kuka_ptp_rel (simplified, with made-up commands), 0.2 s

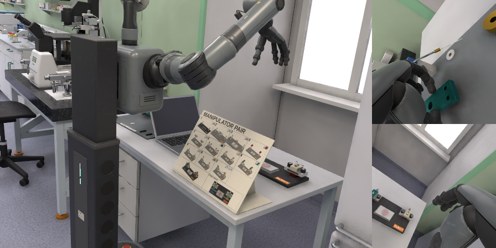R joints 108 142 -75 113 -73 88 -173, 339 -447 531, 0 0 -100, 98 -19 0, 96, tips 17 -13 122, 29 106 123, 6 107 125, -18 107 121. L joints 19 55 -33 67 18 -42 39, 609 573 27, -4 35 -94, -96 -26 -6, 13, tips 16 -26 108, 26 -68 109, 6 -44 67, -13 -40 59. Torso joints 682. Base. Camera -827 -1215 715, 67 67 -31, 72 -69 7

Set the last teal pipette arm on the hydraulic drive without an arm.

R: PTP_REL {A1 -0.09, A2 -0.25, A3 -0.05, A4 -0.07, A5 -0.08, A6 -0.09, A7 0.13}
L: PTP_REL {A1 1.77, A2 3.35, A3 0.92, A4 4.84, A5 11.67, A6 -1.21, A7 -7.65}
L: GRIP(0.1)
L: SET_thumb({thumb_x -1.4, thumb_y 9.1, thumb_z 5.5})
L: SET_index({index_x 1.0, index_y -8.6, index_z 6.2})
L: SET_middle({middle_x 0.0, middle_y -0.1, middle_z -1.9})
L: SET_ring({ring_x 0.0, ring_y -1.0, ring_z -1.9})
